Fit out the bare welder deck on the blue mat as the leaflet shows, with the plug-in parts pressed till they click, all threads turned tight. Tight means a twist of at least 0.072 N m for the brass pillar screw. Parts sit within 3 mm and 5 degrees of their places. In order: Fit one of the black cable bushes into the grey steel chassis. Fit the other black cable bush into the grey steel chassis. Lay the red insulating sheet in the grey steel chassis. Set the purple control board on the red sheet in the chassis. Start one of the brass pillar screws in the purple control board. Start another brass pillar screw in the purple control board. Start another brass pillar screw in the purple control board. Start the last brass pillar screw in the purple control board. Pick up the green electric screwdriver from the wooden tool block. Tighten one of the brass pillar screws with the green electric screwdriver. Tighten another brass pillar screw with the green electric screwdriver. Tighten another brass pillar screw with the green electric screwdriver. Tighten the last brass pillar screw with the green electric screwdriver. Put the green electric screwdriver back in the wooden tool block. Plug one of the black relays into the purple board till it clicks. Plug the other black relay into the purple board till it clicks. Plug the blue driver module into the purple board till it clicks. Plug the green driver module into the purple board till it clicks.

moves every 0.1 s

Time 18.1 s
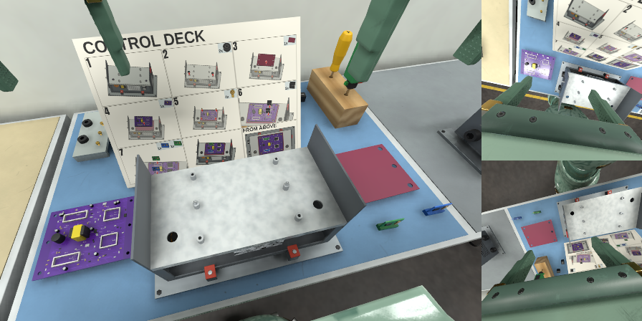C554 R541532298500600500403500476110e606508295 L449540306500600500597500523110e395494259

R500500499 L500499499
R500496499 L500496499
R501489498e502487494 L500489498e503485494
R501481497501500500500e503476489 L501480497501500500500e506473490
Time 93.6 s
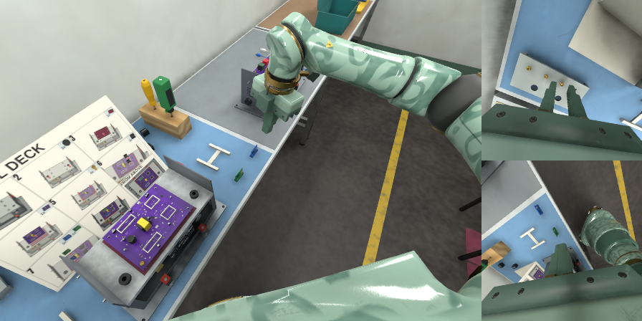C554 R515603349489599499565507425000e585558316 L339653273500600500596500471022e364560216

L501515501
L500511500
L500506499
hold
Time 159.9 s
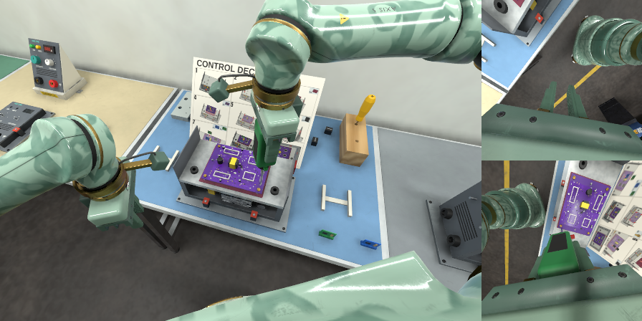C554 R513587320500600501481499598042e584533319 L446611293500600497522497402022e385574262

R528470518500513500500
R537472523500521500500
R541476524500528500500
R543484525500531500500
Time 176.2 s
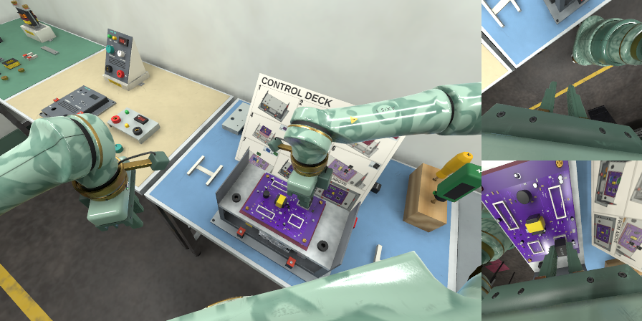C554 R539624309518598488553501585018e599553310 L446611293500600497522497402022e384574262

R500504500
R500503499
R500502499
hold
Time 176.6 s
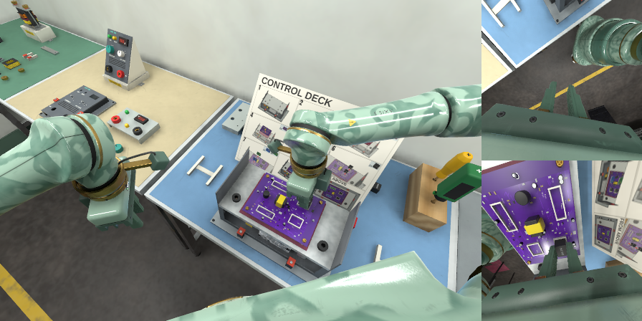C554 R539626310518598488553501585018e598554310 L446611293500600497522497402022e384574262

hold
R500503500
R500506500
R500509500
R500511499500499500500
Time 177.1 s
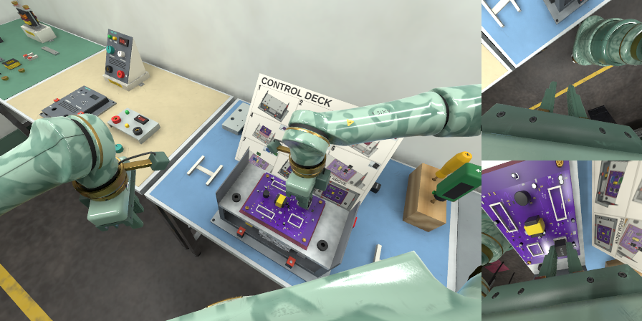C554 R538626310519597488553500585019e598555311 L446611293500600497522497402022e385574262

R501512499
R501510499
R501506499
R501502499
R500501499
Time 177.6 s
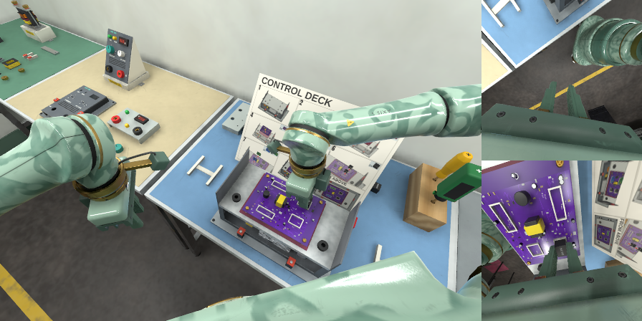C554 R539626310519597488553501585018e598554311 L446611293500600497522497402022e385574262

hold
hold
hold
R500500500500500500500
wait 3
R500500500500500500517
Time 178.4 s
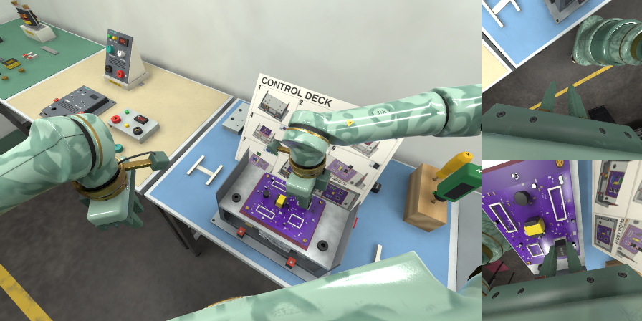C554 R538626310519597488553500585018e598554311 L446611293500600497522497402022e384574262

hold
hold
hold
R500499499
R502491500
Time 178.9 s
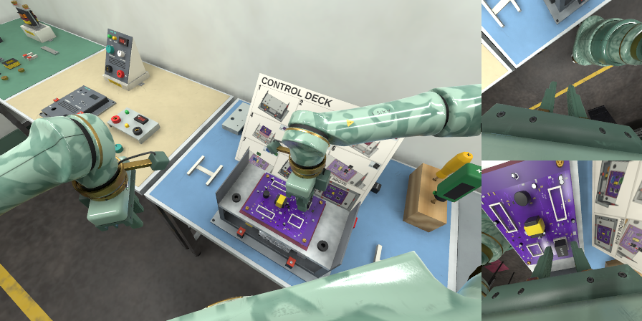C554 R539625310519597488553500585035e598554311 L446611293500600497522497402022e384574262

R505482502
R517479507500503501500
R533481513501508501500
R541484515501512501500
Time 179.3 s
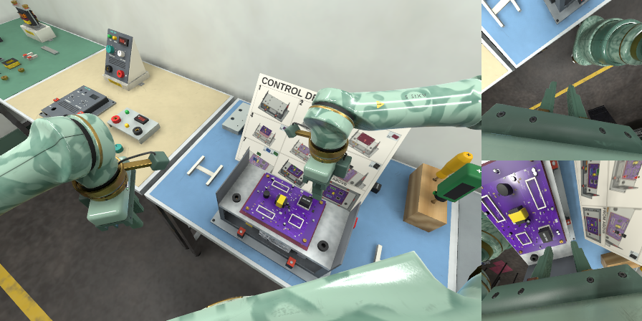C554 R548617314516598487559500581035e606549306 L446611293500600497522497402022e385574262

R541485514500516501500
R540485514500518501500
R541486513500519501500
R542488512500518501500
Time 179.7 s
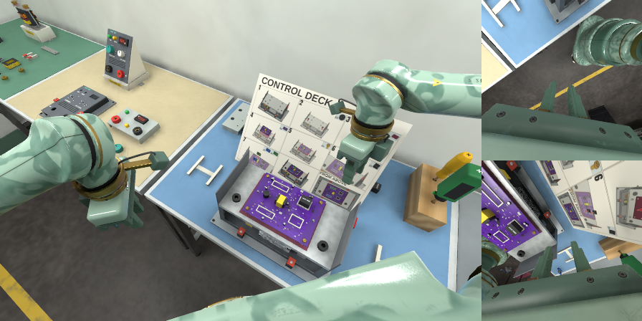C554 R566611319510598483579503562035e619544292 L446611293500600497522497402022e385574262

R542489511500518501500
R542490510499518500500
R542490510498518500500
R543492510498518500500
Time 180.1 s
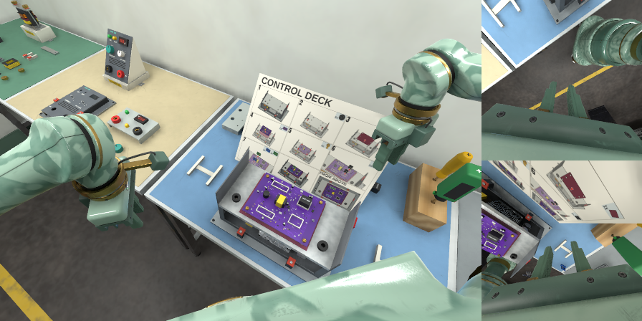C554 R584607324503598480592505538035e627541281 L446611293500600497522497402022e384574262

R544494509498519500500
R543497509498518500500
R543500509498518500500
R543504509498518500500
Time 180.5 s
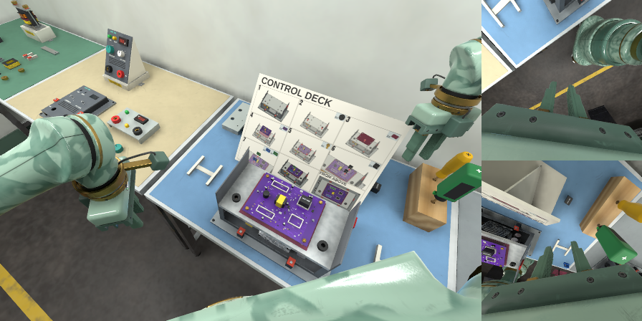C554 R603606328495597477599507511035e629541274 L446611293500600497522497402022e384574262

R542508509497518499500
R538517509497518499500
R532526509497518499500
R521534509496517499500
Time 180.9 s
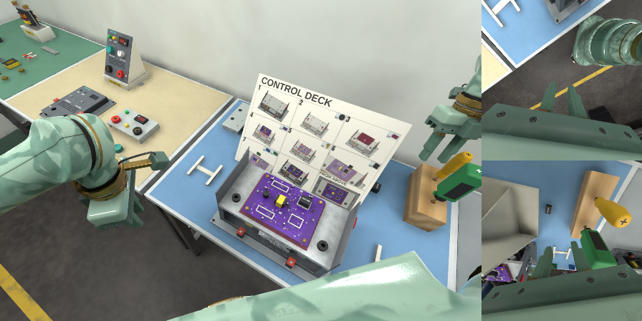C554 R618615333488596474598507483035e629542276 L446611293500600497522497402022e384574262

R509540509496517499500
R497543508496517498500
R489544506496517498500e485516523
R484542506496517499500
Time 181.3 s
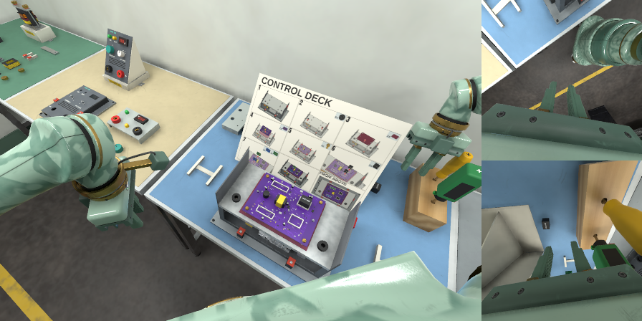C554 R617633336482594470590504457035e623549286 L446611293500600497522497402022e384574262

R481538506496517499500
R480535504497512499500
R481530503499506499500
R487524502
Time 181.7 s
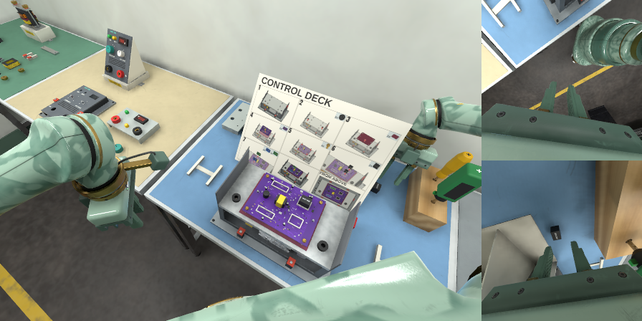C554 R609648338478593469583500444035e616557294 L446611293500600497522497402022e384574262

R495518501
R499510500
R500503500
hold
hold
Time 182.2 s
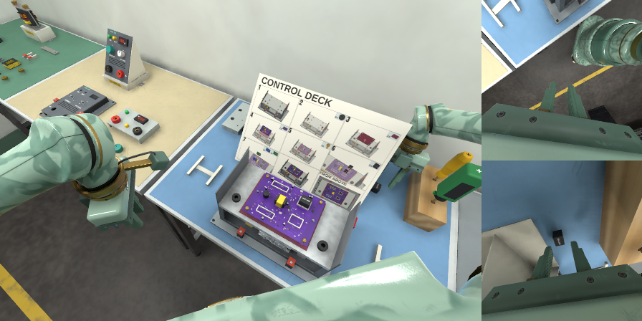C554 R608651339479593469583501444035e613560295 L446611293500600497522497402022e384574262

hold
R498508500499502500500
R496515500499503499500
R496517500
